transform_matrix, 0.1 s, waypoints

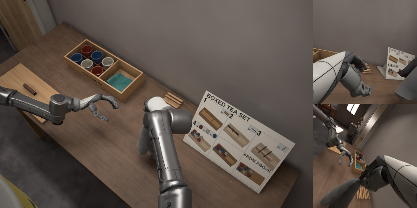R 637 -146 362, 9 21 -97, 32 92 23, 0, tips 18 47 133, 26 58 136, 6 57 134, -11 53 131. L 613 95 177, 21 -81 -55, -98 -15 -15, 55, tips 13 -15 134, 25 -86 136, 6 -86 136, -11 -87 131. Base. Camera 224 -554 1300, 41 38 -83, 66 -75 -2
right matrix: -0.941 0.324 0.094 0.637 0.337 0.918 0.210 -0.146 -0.018 0.229 -0.973 0.362; gripper: 0.000; thumb: 0.018 0.047 0.133; index: 0.026 0.058 0.136; middle: 0.006 0.057 0.134; ring: -0.011 0.053 0.131
left matrix: -0.036 -0.977 0.212 0.613 -0.572 -0.154 -0.806 0.095 0.820 -0.150 -0.553 0.177; gripper: 0.055; thumb: 0.013 -0.015 0.134; index: 0.025 -0.086 0.136; middle: 0.006 -0.086 0.136; ring: -0.011 -0.087 0.131
base: 0.000 0.000 0.000

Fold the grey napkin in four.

right matrix: -0.975 0.216 0.056 0.637 0.223 0.952 0.207 -0.147 -0.009 0.215 -0.977 0.363; gripper: 0.001; thumb: 0.019 0.057 0.129; index: 0.024 0.049 0.132; middle: 0.006 0.055 0.133; ring: -0.011 0.054 0.131
left matrix: -0.034 -0.977 0.209 0.613 -0.576 -0.152 -0.803 0.096 0.816 -0.148 -0.558 0.178; thumb: 0.012 -0.015 0.134
base: -0.001 -0.001 0.000
